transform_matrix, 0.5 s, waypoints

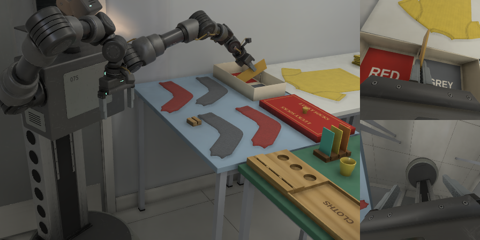R 314 -36 227, 0 0 -100, 0 -100 0, 110. L 247 1009 90, 31 63 -71, 90 -43 0, 3. Base. Camera 1282 -943 822, -55 71 -43, 78 62 3
right matrix: 1.000 0.000 -0.001 0.314 0.000 -1.000 0.000 -0.036 -0.001 0.000 -1.000 0.227; gripper: 0.110
left matrix: 0.305 0.902 0.305 0.247 0.644 -0.431 0.632 1.009 0.702 0.003 -0.712 0.090; gripper: 0.003
base: 0.000 0.000 0.000

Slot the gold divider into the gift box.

right matrix: 1.000 0.000 0.000 0.315 0.000 -1.000 0.000 -0.036 0.000 0.000 -1.000 0.227
left matrix: 0.383 0.903 0.197 0.243 0.806 -0.431 0.406 1.000 0.451 0.003 -0.893 0.127; gripper: 0.000
